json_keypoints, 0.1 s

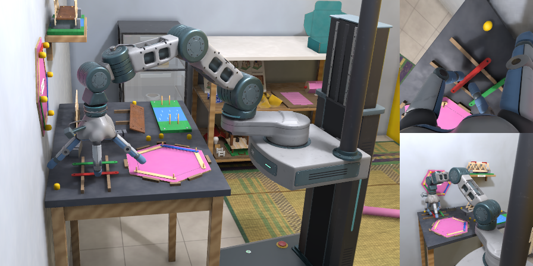R 697 49 814, 0 0 -100, -16 -99 0, 19, tips 0 -19 158, 124 0 138, 0 19 158, -124 0 138. Camera 903 1321 1442, -34 -86 -38, -93 35 4
{"arm": {"points": [697.7, 49.6, 933.7, 700.6, 68.8, 813.7, 694.3, 30.0, 813.7], "thumb": [0.0, -19.1, 157.5], "index": [123.8, 0.0, 138.3], "middle": [0.0, 19.2, 158.0], "ring": [-123.9, 0.0, 138.2]}}

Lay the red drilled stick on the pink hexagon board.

{"arm": {"points": [697.3, 48.6, 924.0, 700.1, 68.0, 804.0, 694.0, 29.2, 804.1], "thumb": [0.0, -19.0, 157.5], "index": [123.5, 0.0, 138.5], "middle": [0.0, 18.5, 158.0], "ring": [-123.6, 0.0, 138.5]}}
